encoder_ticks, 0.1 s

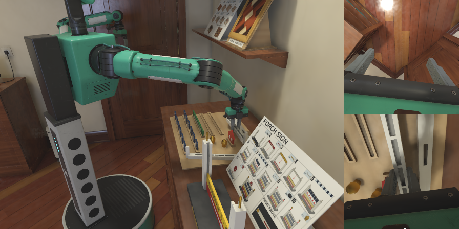R joints 83 62 -113 76 -86 60 -40, 595 -532 67, 0 0 -100, 82 -58 0, 21. L joints 129 69 -112 115 108 -98 44, 477 375 434, 0 0 -100, 0 100 0, 110. Torso joints 671. Base. Camera -369 -1130 705, 58 68 -44, 74 -67 -5
2993,2749,757,2918,1067,2735,1590,21,3516,2837,776,3356,3280,933,2552,110,671,0,0,2048

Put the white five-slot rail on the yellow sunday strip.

3049,2808,769,2995,1049,2797,1607,0,3516,2837,776,3356,3280,933,2552,110,671,0,0,2048
